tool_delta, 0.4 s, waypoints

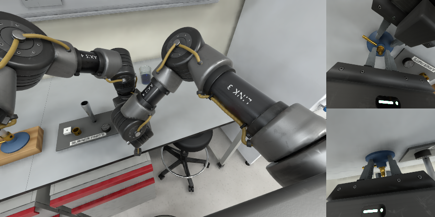R -131 550 403, -25 70 66, -93 0 -36, 40. L -141 514 434, 0 100 1, -79 0 -61, 24. Camera 576, 0 73 68, 100 0 0

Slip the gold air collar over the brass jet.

R501499502500501500500 L498501483500500473527
